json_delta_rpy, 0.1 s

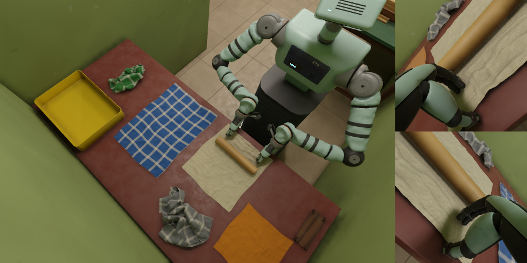R 408 -87 14, 0 0 -100, 100 0 0, 45, tips 13 10 104, 18 68 106, 3 68 105. L 414 113 14, 0 0 -100, -100 0 0, 45, tips 12 -11 104, 18 -68 105, 3 -68 105. Base. Camera 927 111 1178, -30 -27 -91, -68 73 1

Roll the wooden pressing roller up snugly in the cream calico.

{"right": {"position": {"x": -0.2, "y": 0.2, "z": -1.3}, "grip": 0.55}, "left": {"position": {"x": -0.1, "y": -0.3, "z": -0.8}}}
